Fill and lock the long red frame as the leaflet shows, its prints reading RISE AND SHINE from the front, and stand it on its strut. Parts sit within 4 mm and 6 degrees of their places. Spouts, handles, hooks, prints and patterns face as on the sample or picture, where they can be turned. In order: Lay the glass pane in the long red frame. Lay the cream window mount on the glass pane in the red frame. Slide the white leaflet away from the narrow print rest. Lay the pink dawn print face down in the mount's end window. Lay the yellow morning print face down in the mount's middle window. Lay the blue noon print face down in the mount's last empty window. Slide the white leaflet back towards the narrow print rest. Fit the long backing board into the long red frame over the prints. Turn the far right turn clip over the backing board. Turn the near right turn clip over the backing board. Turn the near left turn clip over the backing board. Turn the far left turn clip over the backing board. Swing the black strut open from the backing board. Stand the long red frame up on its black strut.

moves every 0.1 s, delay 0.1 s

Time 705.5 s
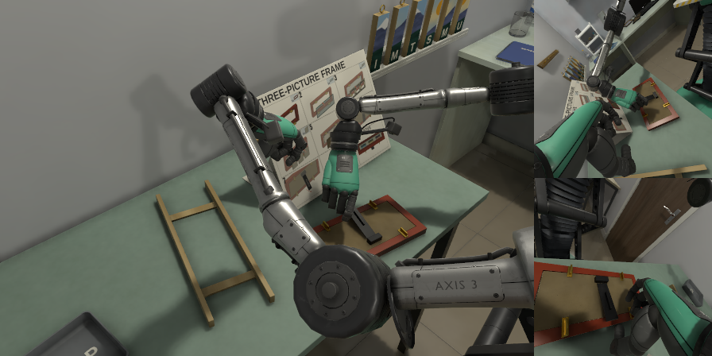C540 R546675431500600501489501401028t516517607i516577608m507543574r490540566l478539560e624606445 L507626408500600500423500436022t516479606i517428608m507457574r490460566l478461559e523600325

R502515497503500500500
R503510495
R504505493
R505502492
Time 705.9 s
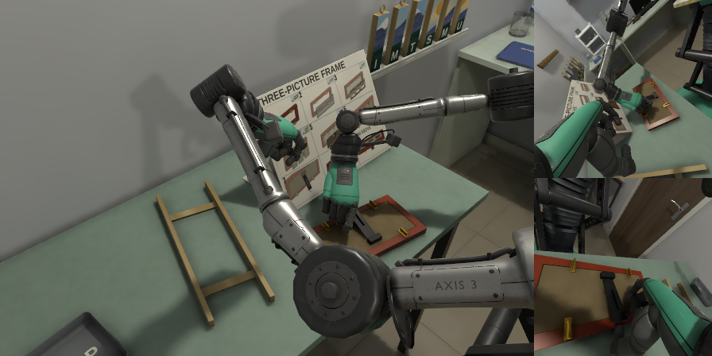C540 R547680429500600503490503401028t516517607i516577608m507543574r490540566l478539560e624608444 L507626408500600500423500436022t516479606i517428608m507457574r490460566l478461559e523600325

R505501493
R504501495e504499504
R502500497
hold
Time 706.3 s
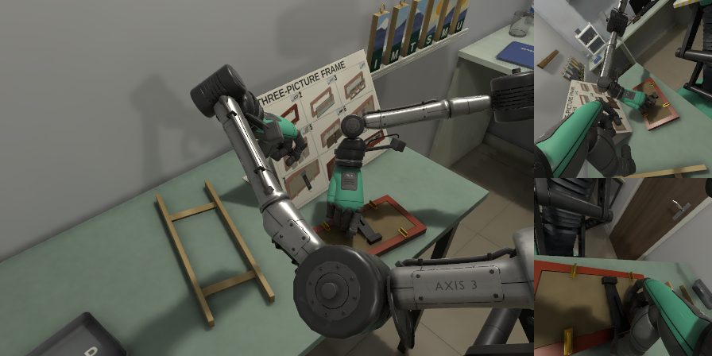C540 R549680427500600504489504401028t516517607i516577608m507543574r490540566l478539560e626608446 L507626408500600500423500436022t516479606i517428608m507457574r490460566l478461559e523600325

hold
hold
R500501500
R500504500
R500506500
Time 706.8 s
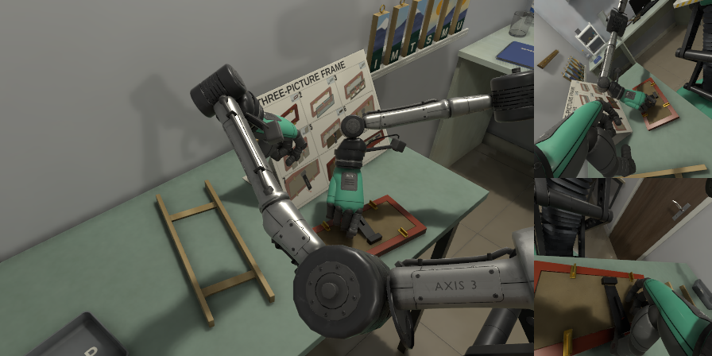C540 R549681426500600503489503401028t516517607i516577608m507543574r490540566l478539560e626609445 L507626408500600500423500436022t516479606i517428608m507457574r490460566l478461559e523600325

R500507500501500500500
R501507500504501499500
R501506499507501499500
R501506499510501498500t501500500
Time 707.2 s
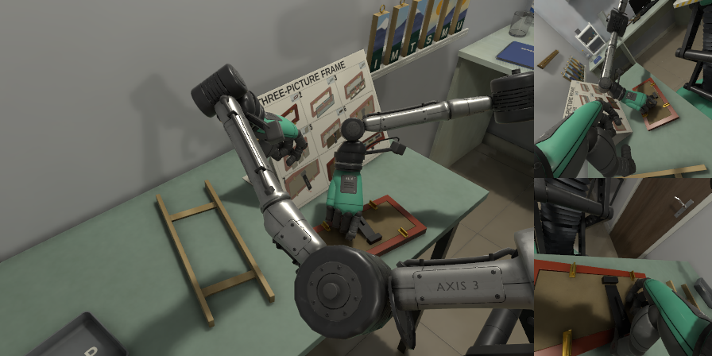C540 R548682426501600508489508401027t516517607i517575605m507543574r490540566l478539560e626608445 L507626407500600501423500436022t516479606i517428608m507457574r490460566l478461559e523600325

R502505500513502498500i499502503
R502506500514502498500i499504504
R502507500514502498500
R503507499514503497500i499505505
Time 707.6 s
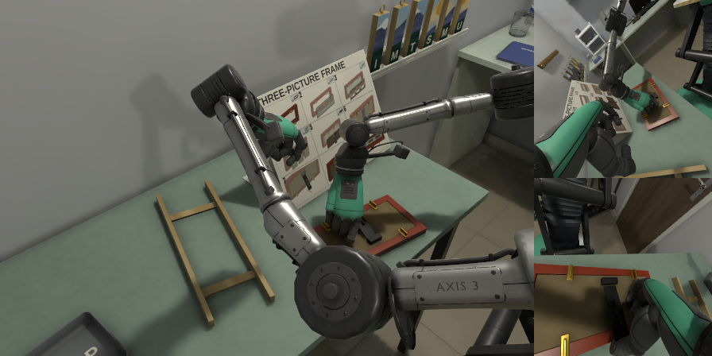C540 R548681426503597525487525404027t516517607i517573604m507543574r490540566l478539560e625607446 L507626407500600501423500436022t516479606i517428608m507457574r490460566l478461559e523600325

R503507499514505497500i498506506
R503507499514506497500i498507506
R503507499514507497500
R503507498514508496500i498507505
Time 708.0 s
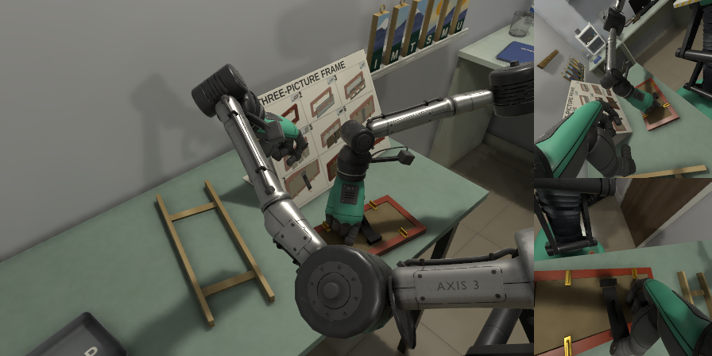C540 R549679426508592539480539410027t515516607i516574607m507543574r490540566l478539560e624605447 L507626407500600501423500436022t516479606i517428608m507457574r490460566l478461559e523600325

R502507498514508496500t501502499i498508504
R502508498514509496500t502502499
R502507498513510495500
R502507498512510495500t503503498i498508502
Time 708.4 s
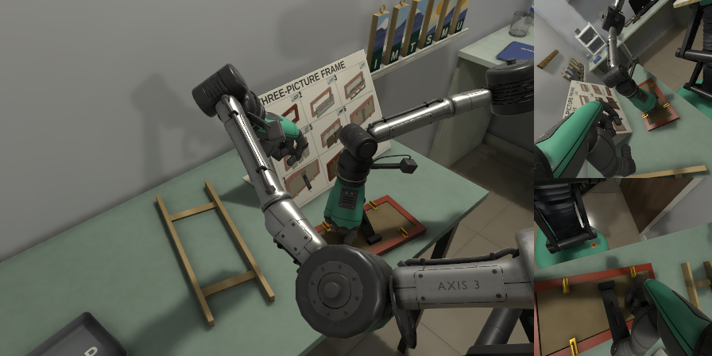C540 R550677425517585549473552419028t514516607i516575609m507543574r490540566l478539560e621603446 L507626408500600500423500436022t516479606i517428608m507457574r490460566l478461559e523600325

R502507498511509496500t504503499
R503508498509506497500
Rt505502499
R502509499507502498500i498507501
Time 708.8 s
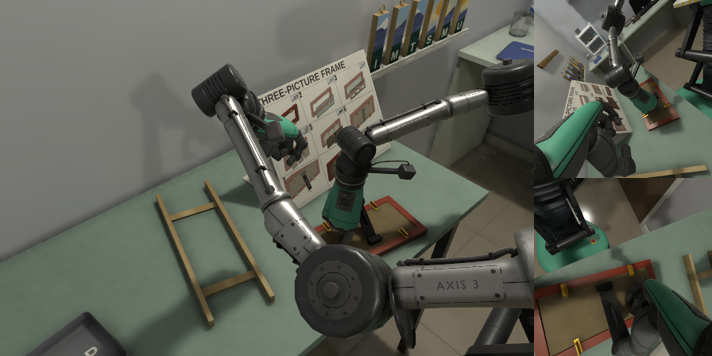C540 R550676425522583552469556423027t513518607i516576609m507543574r490540566l478539560e620603445 L507626408500600500423500436022t516479606i517428608m507457574r490460566l478461559e523600325

Rt506502498
Rt504503499i499503500
R501508499t504502499
R501506500t503500500
R499504503t502497502
R498501505t502496502
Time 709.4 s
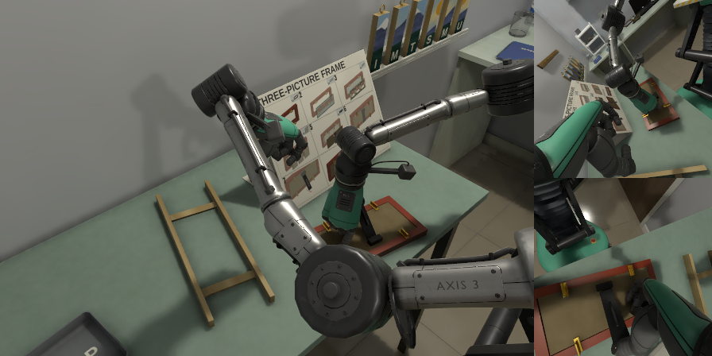C540 R550676425523582552469557424027t514518607i517576607m507543574r490540566l478539560e619603445 L507626408500600500423500436022t516479606i517428608m507457574r490460566l478461559e523600325

R497497507i499504502
R496493508t502497500i499505502
R496487507i499503501
R498479505t500499500i500501500
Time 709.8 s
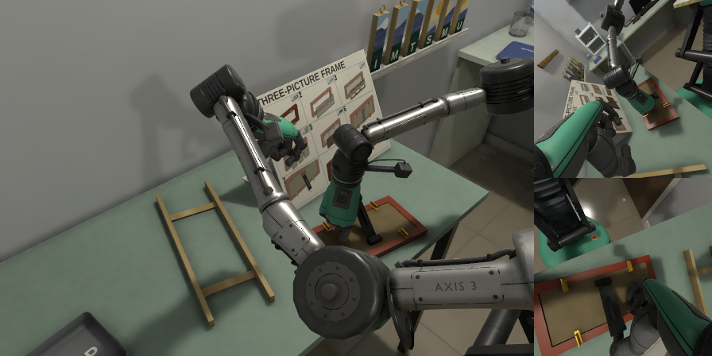C540 R548674428524580555469560427033t516514608i516580609m507543574r490540566l478539560e618601445 L507626407500600500423500436022t516479606i517428608m507457574r490460566l478461559e523600325

R500475502t499501500i500499500
R500473500
R500476500
R500482500
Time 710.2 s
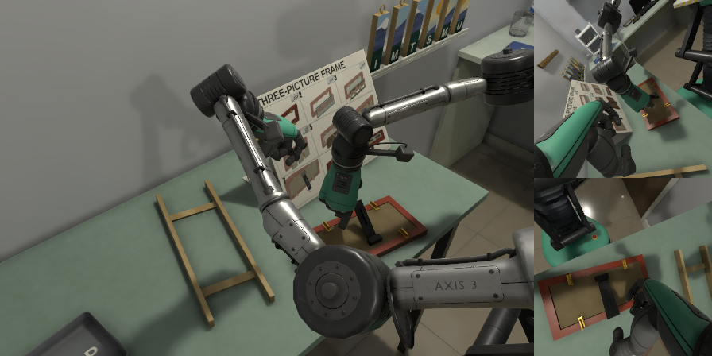C540 R548663429524579556468561427032t515515608i516580609m507543574r490540566l478539560e618597447 L507626408500600500423500436022t516479606i517428608m507457574r490460566l478461559e523600325

R500489500
hold
hold
hold
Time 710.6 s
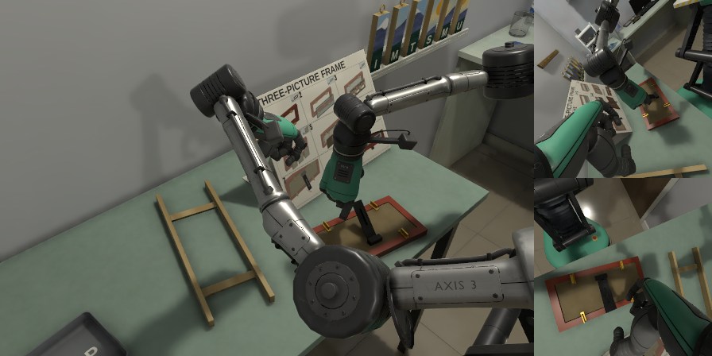C540 R548659429525579556468561428032t515515608i516579609m507543574r490540566l478539560e618596448 L507626408500600500423500436022t516479606i517428608m507457574r490460566l478461559e523600325

Rt501499501i500501502
Rt501495508i499506509
Rt503487514i499516514
Rt499479513i500520511
Rt498480507i501515505
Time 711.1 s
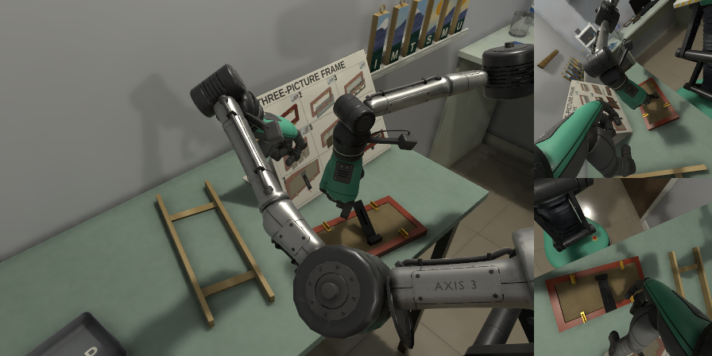C540 R548659429525579556468561428053t517502622i514596623m507543574r490540566l478539560e618596448 L507626408500600500423500436022t516479606i517428608m507457574r490460566l478461559e523600325

Rt499488501
Rt499495500i500504500
Rt500497499
hold
hold
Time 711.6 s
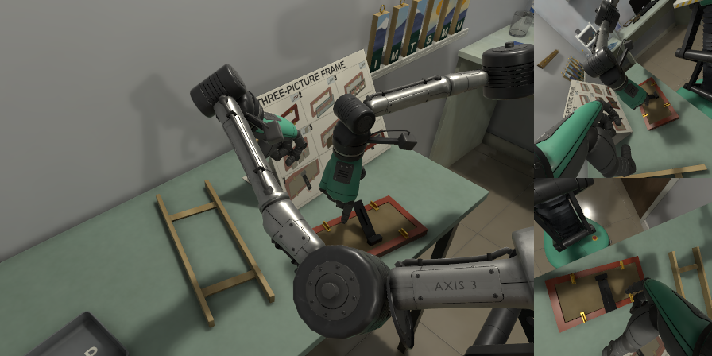C540 R548659429525579556468561428072t515488623i515606624m507543574r490540566l478539560e618596448 L507626408500600500423500436022t516479606i517428608m507457574r490460566l478461559e523600325

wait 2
R503501498500502504500t500511502i500495502
R506502495500504510500t500517502i500490502
R510504492500507516500t500516501i500487501
R514505489499509522500t500511500i500488500
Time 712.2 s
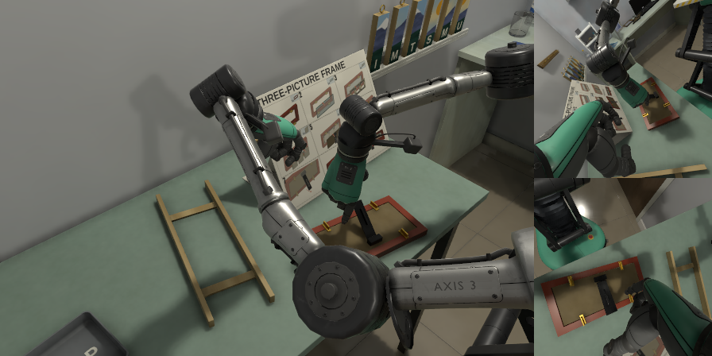C540 R549660427519581555459558429055t515500625i515598626m507543574r490540566l478539560e625598451 L507626408500600501423500436022t516479606i517428608m507457574r490460566l478461559e523600325

R516506487499510525500t500510500i500490500
R516507486499510526500i500488500
R515508485499510526500t500507500i500489500
R515508485499510525500i500496500
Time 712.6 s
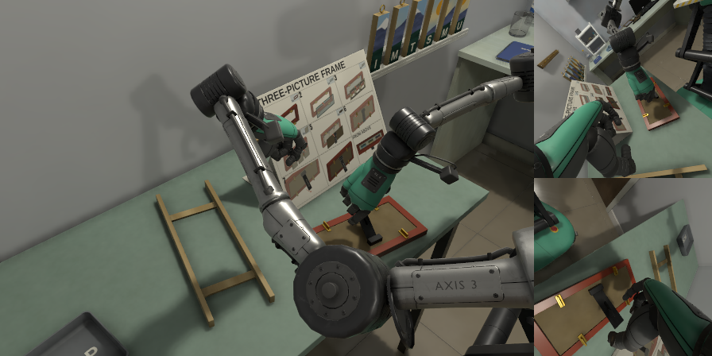C540 R555663422495584553431536437036t515512625i515582626m507543574r490540566l478539560e645604456 L507626408500600500423500436022t516479606i517428608m507457574r490460566l478461559e523600325

R515508485500510525500i500497500
R514507487500509524500t500502500i500498500
R511505490500507519500i500495500e527513492
R507503493500505513500t500509499i501489499m500500497r500501498l501500498
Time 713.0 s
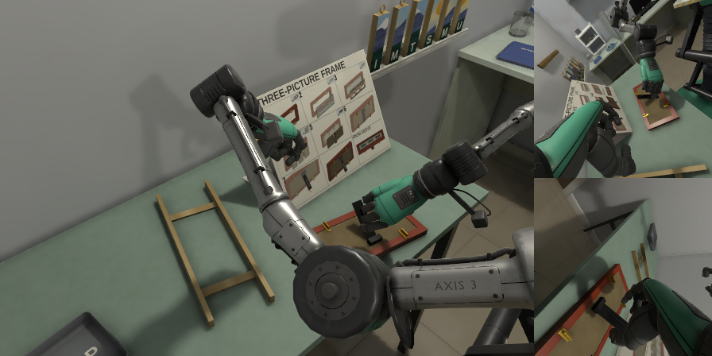C540 R560666415473579555415507448030t515515625i515578626m507543574r490540566l478539560e660612453 L507626408500600500423500436022t516479606i517428608m507457574r490460566l478461559e523600325

R503502496t500501500i500500499m499500500r500501500l501500500
Ri500503500m500500501
Rl500500501
hold
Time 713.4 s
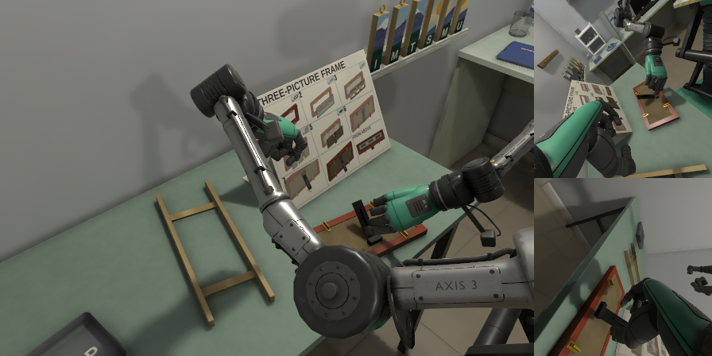C540 R561666414468577555413500450027t515518625i515576625m506543574r490541566l479539560e662613452 L507626408500600500423500436022t516479606i517428608m507457574r490460566l478461559e523600325

R500500501500500501500
hold
R500505500
R499513500
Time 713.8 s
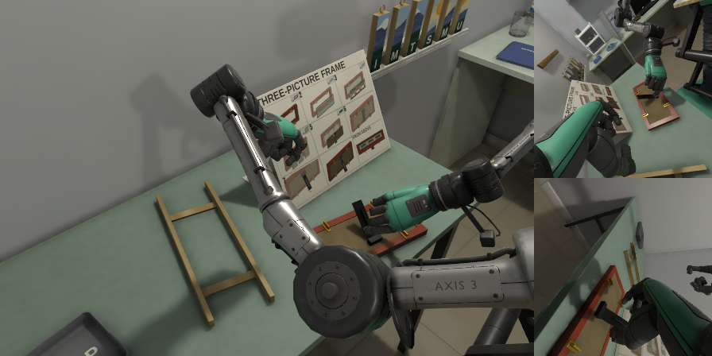C540 R561666414468577556413499450028t515517625i515577625m506543575r490541566l479539560e662613452 L507626408500600500423500436022t516479606i517428608m507457574r490460566l478461559e523600325

R499518499501500500500
R499519500
R500517499
R500513499
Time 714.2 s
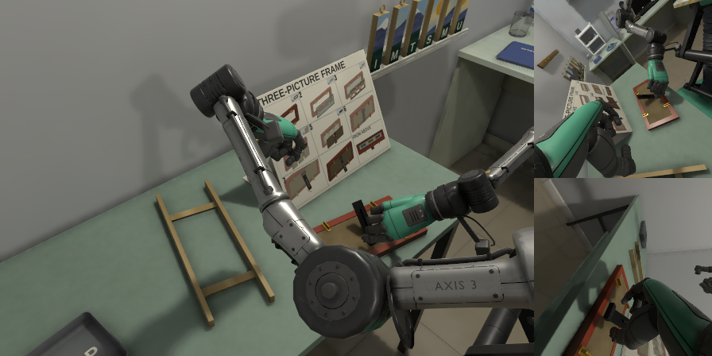C540 R561674414468576556413500450028t515517625i515577625m506543575r490541566l479539560e662616449 L507626408500600500423500436022t516479606i517428608m507457574r490460566l478461559e523600325

R500508500
hold
hold
Rt501504500i500497500
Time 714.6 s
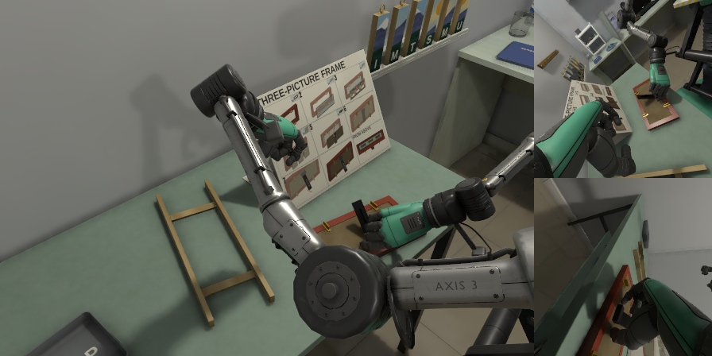C540 R561677414468576556413500450029t514517625i515577625m506543575r490541566l479539560e662617448 L507626408500600500423500436022t516479606i517428608m507457574r490460566l478461559e523600325

Rt501510500i500492500
Rt501514500i500488500
Rt501513500i500488500
Rt502503499i501497499
Rt502508497i501492497m500500498r500500498l500500498
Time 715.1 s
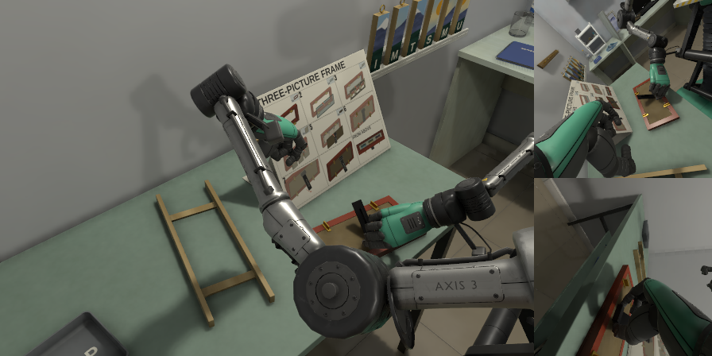C540 R561677414468576556413500450016t513525625i514569626m507543575r490541566l479539560e662617448 L507626408500600500423500436022t516479606i517428608m507457574r490460566l478461559e523600325

Rt503515495i503485495m500500497r500500497
Rt502517495i502484495m500500497l501500497
Rt502514497i502486497m500500497r500500497
Rt502516496i502485496m500500497r500500497l501501497
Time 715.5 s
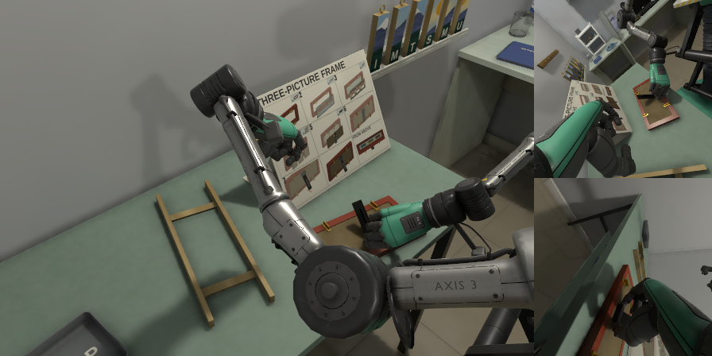C540 R561677414468576556413500450015t514526624i515568625m507543572r490540563l479539557e662617448 L507626408500600500423500436022t516479606i517428608m507457574r490460566l478461559e523600325

Rt502510498i502490498m500500497
Rt502512497i502488497m500500497r500500497l500500498
Rt502510498i501490498m500500497l500500498
Rt501509498i501492498
Rt500503500i500497500m500500501r500500501l500501500
Rt500499500i501500500m500500502l500500501
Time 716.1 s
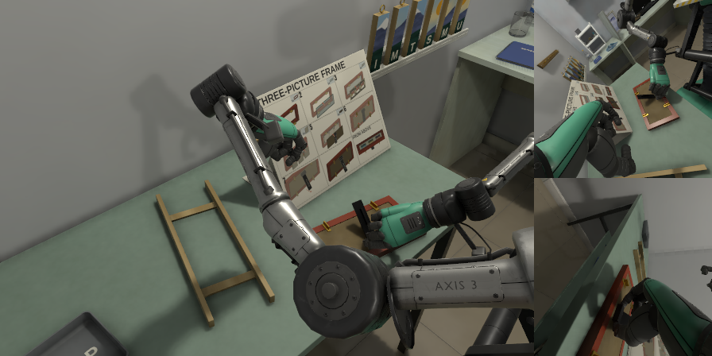C540 R561677414468576556413500450018t514524624i515570625m507544568r491540560l479540554e662617448 L507626408500600500423500436022t516479606i517428608m507457574r490460566l478461559e523600325

Rt500499500i500501500
Rt500498500i500502500
Rt500498500i500502500
hold
Rt501498500i501502500
hold
Ri501502500
R501500499500500499500t501499500
R501500498i500502500
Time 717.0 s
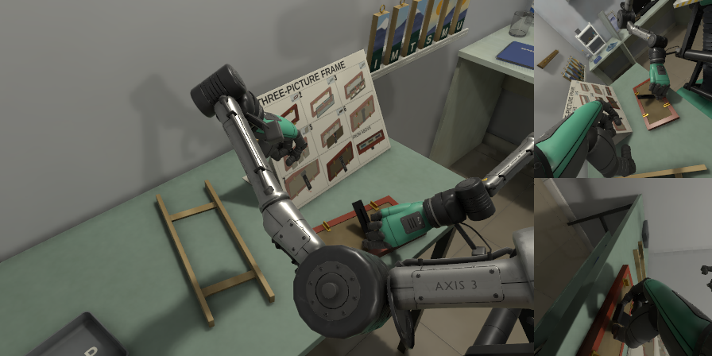C540 R561677414468576556413500450021t514522624i515572625m507544568r491540560l479540554e662617448 L507626408500600500423500436022t516479606i517428608m507457574r490460566l478461559e523600325

R501500497
hold
Rt500501500
Rt501503500m499500506r499500506l500499505
Rt501508500i500493500
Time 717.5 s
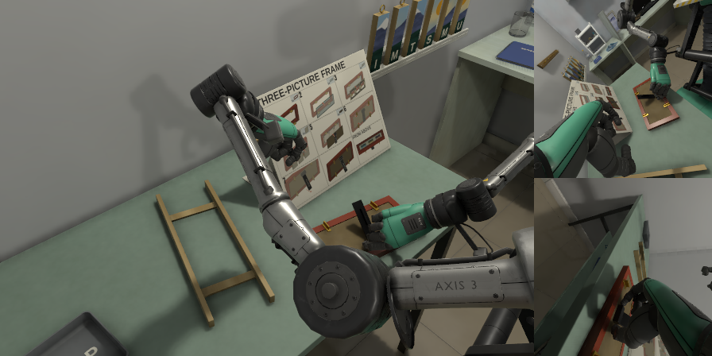C540 R561677413468576556413501450022t514521624i515573625m507544569r491540560l479540555e662617448 L507626408500600500423500436022t516479606i517428608m507457574r490460566l478461559e523600325

Rt501511500i500490500
Ri500489500
Rt501503499i500499499
Rt502509497i502493497m500500498r500500498l501501498
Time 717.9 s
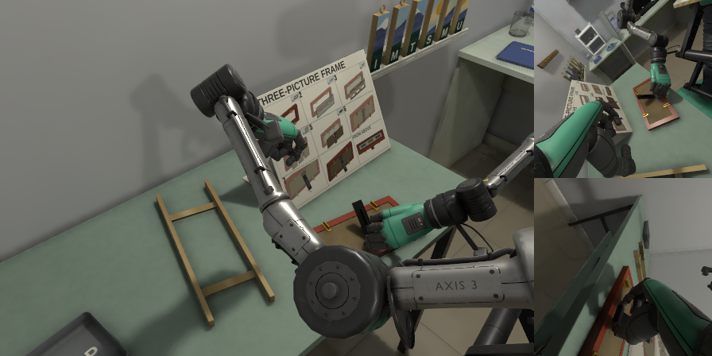C540 R562677413468576556413501450016t514525625i515569626m506543574r490540566l478539559e662617448 L507626408500600500423500436022t516479606i517428608m507457574r490460566l478461559e523600325

Rt502515496i502487496m500500497r500500497
Rt502509498i501492499l501501497
Rt502510498i501491499m500500497r500500497
Rt501506499i500495499m500500497r500500497l500500498
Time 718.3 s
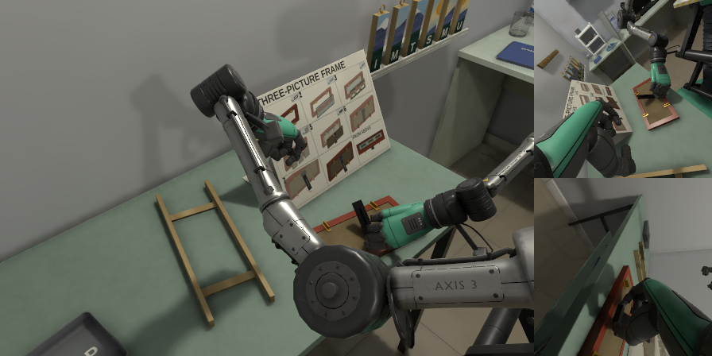C540 R561677413468576556413501450015t514526624i515569625m506543571r490540563l479540556e662617448 L507626408500600500423500436022t516479606i517428608m507457574r490460566l478461559e523600325

Rt501508498i501493498m500500497l500500498
Rt501507499i501495499m500500497r500500497l500500498
Rm500500497l500501498
Rt501505499i501496499
Rt500502500i500498500m500500501r500500501l500500501
Rt500499500i500501500m500500502
Rt500499500
Rt500498500i500502500
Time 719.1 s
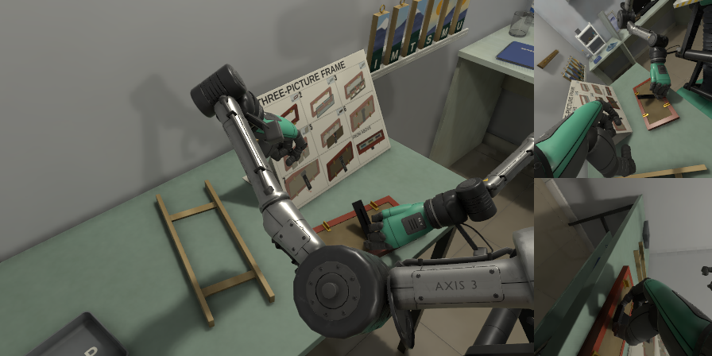C540 R561677413468576556413501450019t514524625i515571625m506543568r490540560l478540555e662617448 L507626408500600500423500436022t516479606i517428608m507457574r490460566l478461559e523600325

hold
Ri500502500
hold
Rt501499500
R500499500
Rt501503500i500499501m500500506r500500506l501499505
Rt501506500i500493500
Ri500488500m500500505
R500499500t500503499i500497499r500500501
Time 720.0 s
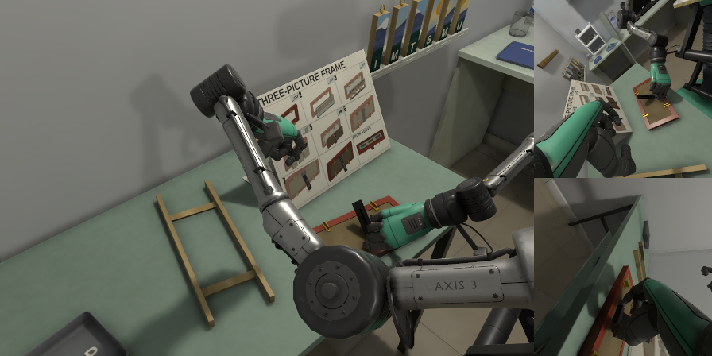C540 R561677413468576556413501450017t515525625i515570626m506543573r490540566l479539559e662617448 L507626408500600500423500436022t516479606i517428608m507457574r490460566l478461559e523600325

Rt501509498i501494498m500500499r500500498l500500499
Rt501511497i501493497m500500497r500500497l501500497
Rt501508498i501494498r500500497
Rt501509498i501493498m500500497r500500497l501500497
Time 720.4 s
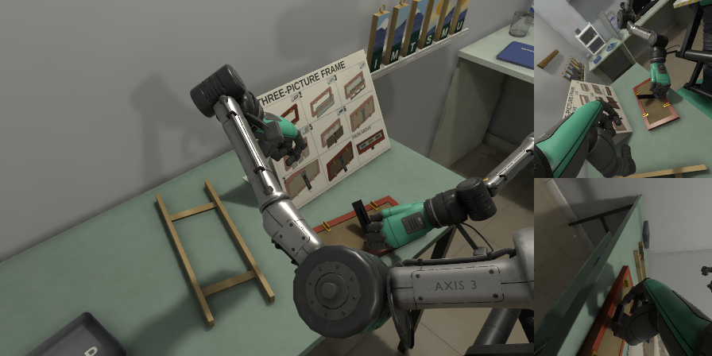C540 R561677413468576556413501450015t515526624i515569625m506543572r490540564l479539558e662617448 L507626408500600500423500436022t516479606i517428608m507457574r490460566l478461559e523600325

Ri501492499m500500497r500500497
Rm500500497r500500497l500500498
Rm500500497r500500497l500500498
hold
Rm500500497r500501498l500501498
hold
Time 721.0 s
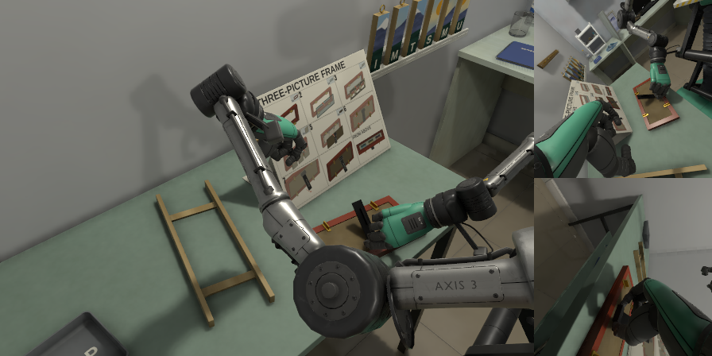C540 R561677413468576556413501450016t515526624i515569625m506543566r490540559l479540553e662617448 L507626408500600500423500436022t516479606i517428608m507457574r490460566l478461559e523600325

hold
Rt500505499i500496499
Rt500501500i500500501m500500501r500499501l500499501
Rt500499500i500501500
Rt500498500i500502500
Rt500498500
Rt500497500i500503500
Rt500495500i500504500m500500503r500500502l501500502
Rm500500506l501500503
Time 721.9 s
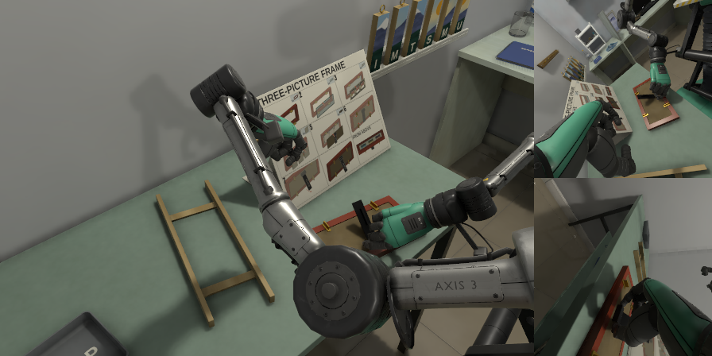C540 R561677413468576556413501450021t515522624i515573626m506543566r490540559l478539554e662617448 L507626408500600500423500436022t516479606i517428608m507457574r490460566l478461559e523600325

Rm500500506r500501504l500500503
Rm500500505r500501504l500500504
hold
hold
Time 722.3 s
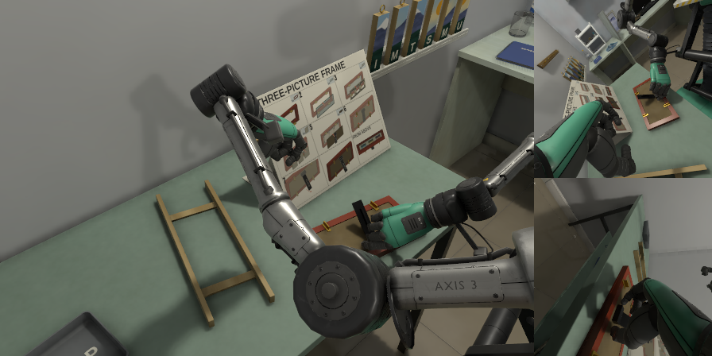C540 R561677413468576556413501450026t515519624i515576626m506543573r491540564l479539558e662617448 L507626408500600500423500436022t516479606i517428608m507457574r490460566l478461559e523600325

Rt500506500i500493500r500500502
Rt500512500i500488500
Rt500512500i500487500
Rt500501499i500497499
